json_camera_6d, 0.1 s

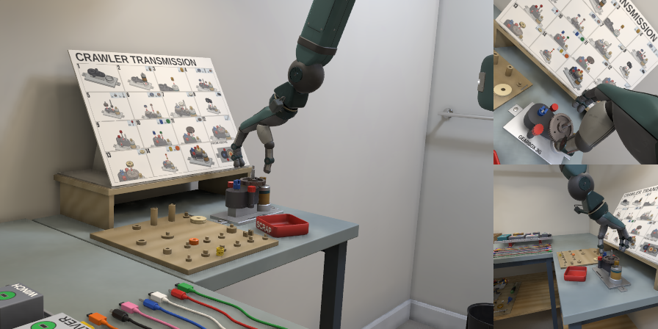R 14 -1 1306, -6 98 18, -76 -17 63, 66, tips 15 6 124, 24 87 125, 7 87 125. Base. Camera 336, 5 -98 -17
{"arm": {"position": [0.014, -0.001, 1.306], "rotation": [-0.648, 0.098, -0.755, -0.759, -0.168, 0.630], "gripper": 0.066, "thumb": [0.015, 0.006, 0.124], "index": [0.024, 0.087, 0.125], "middle": [0.007, 0.087, 0.125]}, "base": [0.000, 0.000, 0.000]}

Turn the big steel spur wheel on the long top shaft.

{"arm": {"position": [0.014, -0.001, 1.306], "rotation": [-0.647, 0.096, -0.757, -0.760, -0.167, 0.628], "gripper": 0.066, "thumb": [0.015, -0.005, 0.124], "index": [0.019, 0.099, 0.125], "middle": [0.005, 0.053, 0.105]}, "base": [0.000, 0.000, 0.000]}
